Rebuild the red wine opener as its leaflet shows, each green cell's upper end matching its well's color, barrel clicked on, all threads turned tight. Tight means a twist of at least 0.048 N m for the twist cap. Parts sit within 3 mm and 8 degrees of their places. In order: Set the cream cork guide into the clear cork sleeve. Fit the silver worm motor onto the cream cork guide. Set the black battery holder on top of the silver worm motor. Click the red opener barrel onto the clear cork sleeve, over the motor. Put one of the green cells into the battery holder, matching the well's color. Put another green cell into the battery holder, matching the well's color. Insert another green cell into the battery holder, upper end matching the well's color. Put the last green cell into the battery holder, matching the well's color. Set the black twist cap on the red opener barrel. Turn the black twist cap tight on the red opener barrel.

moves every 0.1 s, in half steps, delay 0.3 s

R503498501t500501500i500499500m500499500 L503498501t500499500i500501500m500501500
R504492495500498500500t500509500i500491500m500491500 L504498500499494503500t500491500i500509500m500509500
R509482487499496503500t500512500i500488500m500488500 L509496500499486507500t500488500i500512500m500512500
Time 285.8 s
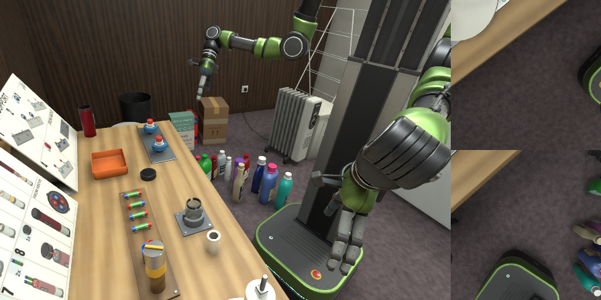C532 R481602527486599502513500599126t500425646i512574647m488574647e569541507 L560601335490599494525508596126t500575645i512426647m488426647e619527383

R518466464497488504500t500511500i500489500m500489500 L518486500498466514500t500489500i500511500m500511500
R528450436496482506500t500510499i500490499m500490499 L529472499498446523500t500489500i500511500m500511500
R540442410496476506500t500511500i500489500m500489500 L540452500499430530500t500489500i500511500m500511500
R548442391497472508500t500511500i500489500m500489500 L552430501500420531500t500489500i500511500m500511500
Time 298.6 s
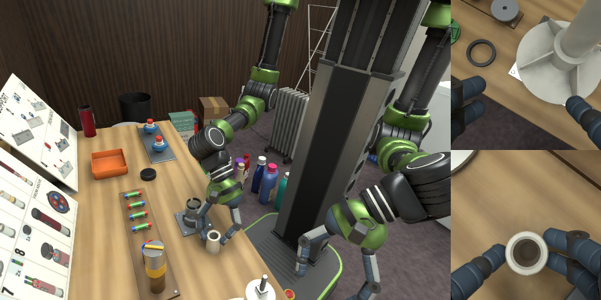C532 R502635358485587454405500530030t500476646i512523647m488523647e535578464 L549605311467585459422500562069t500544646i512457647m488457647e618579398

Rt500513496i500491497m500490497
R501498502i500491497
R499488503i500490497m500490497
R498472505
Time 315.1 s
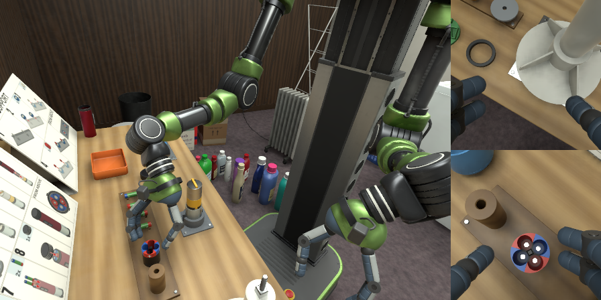C532 R466626346485585450405500530055t500464645i512535646m488536647e514569445 L549605311467585459422500562069t500544646i512457647m488457647e618579398

R499528503t500504500i500497500m500497500
R501516502t500499500i500501500m500501500
hold
Rt500498500i500501500m500501500
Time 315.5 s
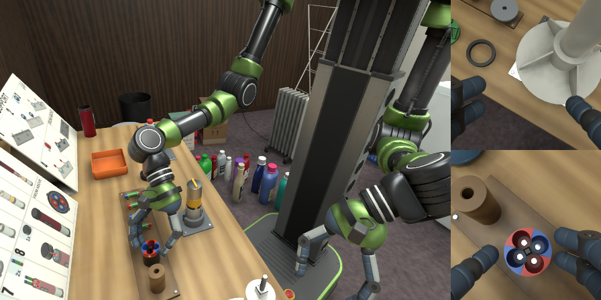C532 R466633347484585451405500531048t500467645i512533647m488533647e514568444 L549605311467585459422500562069t500544646i512457647m488457647e618579398

hold
Rt500505500i500495500m500495500
Rt500505500
Ri500495500m500495500
Rt500505500i500495500m500495500
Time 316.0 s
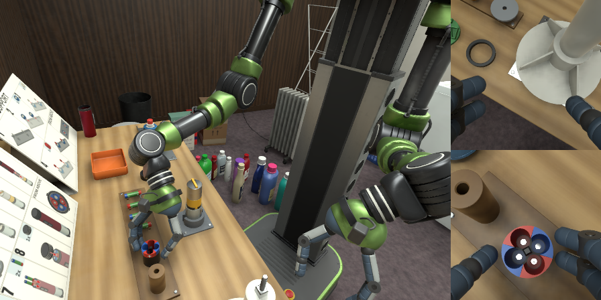C532 R466635347484585450405500531049t500467645i512533646m488533647e513568444 L549605311467585459422500562069t500544646i512457647m488457647e618579398

Rt500505500i500495500m500495500
Ri500495500m500495500
Rt500501500i500499500m500498500
Rt500506498i500496499m500495499
Rt500511497i500493498m500492498
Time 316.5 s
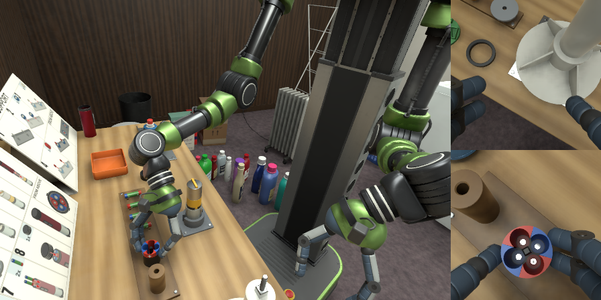C532 R466635347484585451405500531036t500473646i512526647m488526647e513568444 L549605311467585459422500562069t500544646i512457647m488457647e618579398

Rt500512496i500491497m500491497
R501494502t500512496i500490497m500490497
R501484502
R503460505500504500500t500511497
R506430508500510500500
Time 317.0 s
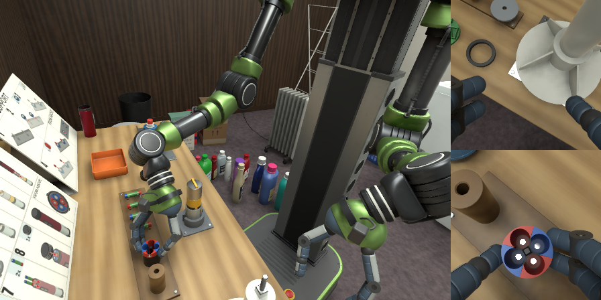C532 R466635347484585451405500531034t500475645i512526647m488526647e513568444 L549605311467585459422500562069t500544646i512457647m488457647e618579398

R514404518500518500500
R522388529500524500500
R532384545500526500500
R539388559500528500500
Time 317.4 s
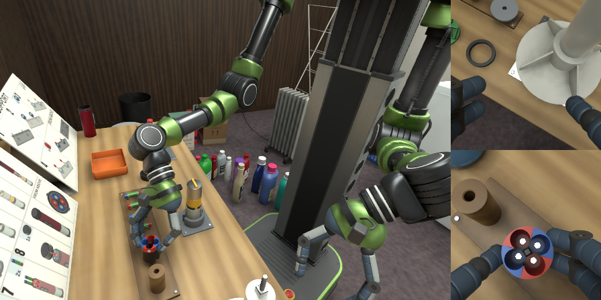C532 R466629347483586451406500533033t500475645i512525646m488525647e515569445 L549605311467585459422500562069t500544646i512457647m488457647e618579398

R547396570500528500500
R554406580500528500500
R561420588500528500500
R564438595500528500500
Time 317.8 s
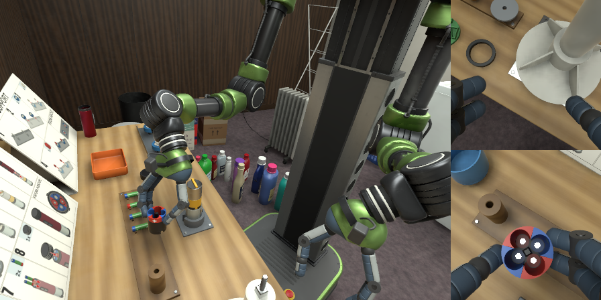C532 R470610354476586454411500546033t500475645i512525646m488525647e523574454 L549605311467585459422500562069t500544646i512457647m488457647e618579398

R561464593500526500500
R552494581500522500500
R539516559500518500500
R524526535
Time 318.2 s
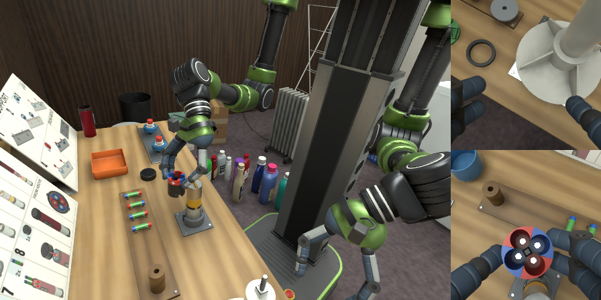C532 R480596368469586459420500561033t500475645i512525646m488525647e533578466 L549605311467585459422500562069t500544646i512457647m488457647e618579398

R511522517
hold
hold
R501500502
